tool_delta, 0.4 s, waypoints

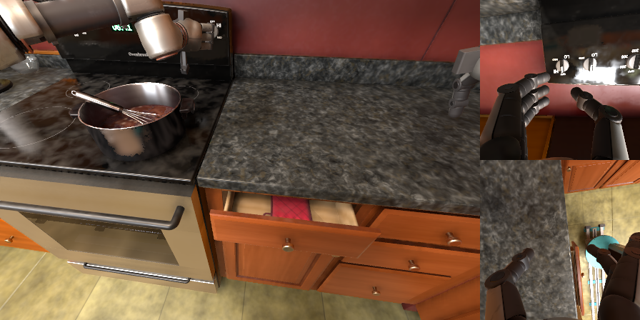R 402 200 303, 26 96 -5, -18 -1 -98, 86, tips 0 -53 145, 23 103 129, 0 51 146, -23 103 129. L -124 150 734, 21 15 97, -96 -14 23, 34, tips 0 27 145, 23 -25 146, 0 -25 147, -23 -24 146. Base. Camera 373, 0 68 73, 100 0 0

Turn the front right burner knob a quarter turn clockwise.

R500500500500500500501t500499500i500500500m500500500r500500500 L492501549489483483501t500500500i500501500m500500500r500501500
